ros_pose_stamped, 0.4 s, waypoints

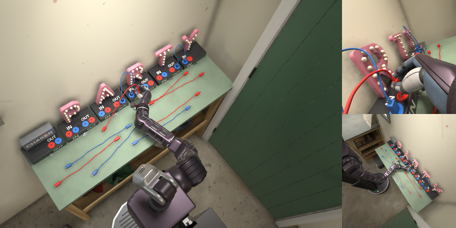R 591 -317 933, 94 -5 -34, 0 -99 14, 7, tips 13 29 105, 20 48 105, 5 50 106, -9 36 47, -18 35 42. Base. Camera -16 138 2285, 26 -34 -90, -62 -78 11
pose: {position: {x: 0.5906, y: -0.3172, z: 0.9333}, orientation: {x: 0.819, y: 0.039, z: 0.570, w: 0.058}}
gripper: {position: 0.0071}
thumb: {thumb_x: 0.0125, thumb_y: 0.0292, thumb_z: 0.1048}
index: {index_x: 0.0201, index_y: 0.0478, index_z: 0.1055}
middle: {middle_x: 0.0052, middle_y: 0.0501, middle_z: 0.1058}
ring: {ring_x: -0.0089, ring_y: 0.0355, ring_z: 0.0467}
little: {little_x: -0.0185, little_y: 0.0354, little_z: 0.0425}
base: {forward: 0.0000, left: 0.0000, turn_left: 0.000}

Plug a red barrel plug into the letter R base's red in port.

pose: {position: {x: 0.5907, y: -0.3154, z: 0.9275}, orientation: {x: 0.819, y: 0.028, z: 0.572, w: 0.042}}
gripper: {position: 0.0000}
thumb: {thumb_x: 0.0145, thumb_y: 0.0498, thumb_z: 0.0969}
index: {index_x: 0.0181, index_y: 0.0384, index_z: 0.1018}
middle: {middle_x: 0.0046, middle_y: 0.0393, middle_z: 0.1010}
ring: {ring_x: -0.0086, ring_y: 0.0353, ring_z: 0.0469}
little: {little_x: -0.0181, little_y: 0.0355, little_z: 0.0424}
